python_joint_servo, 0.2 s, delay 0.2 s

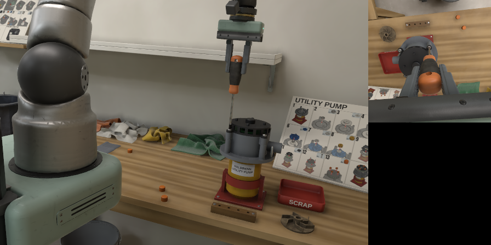R joints -33 29 -73 103 30 71 122, 468 -174 387, 0 1 -100, -16 99 1, 31. Torso joints 583. Base. Camera -325 -480 448, 84 48 -25, 51 -86 7
arm.servo_j([-0.570, 0.505, -1.273, 1.799, 0.522, 1.235, 2.124])
arm.gripper.move(0.031)
torso.move(0.583)
base.move(0.000, 0.000, 0.000)

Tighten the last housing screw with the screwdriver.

arm.servo_j([-0.565, 0.497, -1.260, 1.798, 0.512, 1.231, 2.089])
arm.gripper.move(0.022)
